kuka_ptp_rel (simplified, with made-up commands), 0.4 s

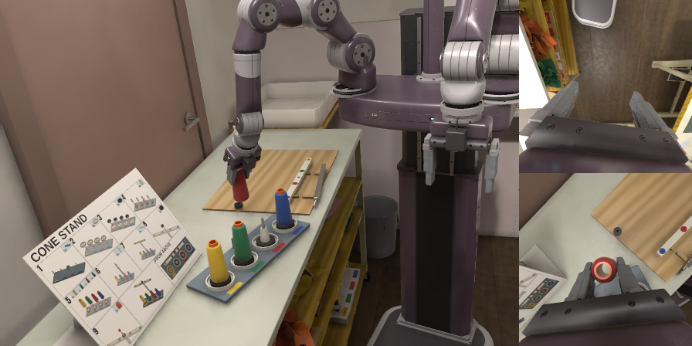R joints 33 36 35 102 -87 30 -15, 287 -470 183, -20 -46 -87, -91 40 0, 41. L joints -1 22 17 98 0 43 1, 458 180 346, 0 0 -100, 0 100 0, 94. Torso joints 890. Base. Camera 1331 353 795, -74 -53 -42, -52 84 -13

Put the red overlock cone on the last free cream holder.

R: PTP_REL {A1 -15.64, A2 1.65, A3 -6.15, A4 1.48, A5 19.17, A6 3.26, A7 -4.37}
R: GRIP(36.9)
L: PTP_REL {A1 -0.02, A2 -0.09, A3 0.02, A4 0.09, A5 -0.01, A6 -0.04, A7 0.03}
